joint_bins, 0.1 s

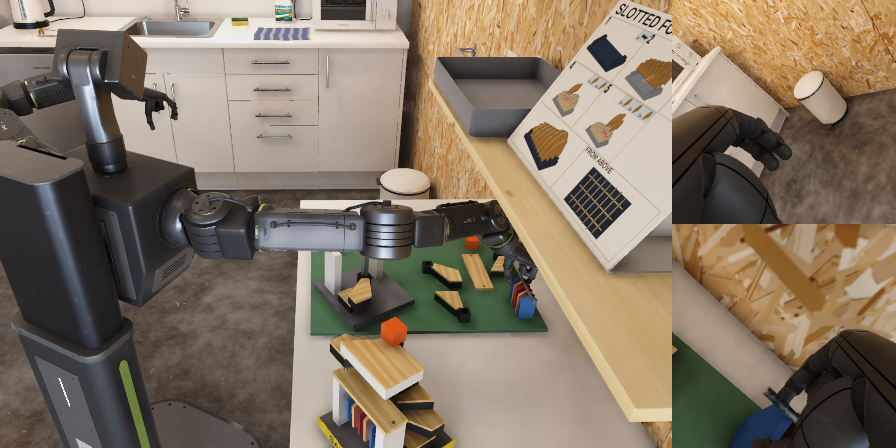R joints 101 73 -123 54 69 -48 58, 496 -720 815, 0 -8 -100, 47 -88 7, 18, tips 13 17 104, 12 60 105, 5 37 54, -8 34 49, -18 33 44. L joints 135 75 -121 111 88 -56 23, 523 319 1001, 14 -4 -99, -96 25 -14, 60, tips 13 -3 105, 20 -75 105, 5 -76 105, -9 -33 56, -18 -32 50. Torso joints 592. Base. Camera -560 -761 1561, 76 37 -53, 44 -90 1

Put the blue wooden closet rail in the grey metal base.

136 134 131 143 121 122 125 12 128 128 128 128 128 128 128 128 128 128 128 128 128 128 128 128 128 128 128 128 128 128 192 128 128 128 128 128 128 128 128 128 128 128 128 128 128 128 128 128 128 128
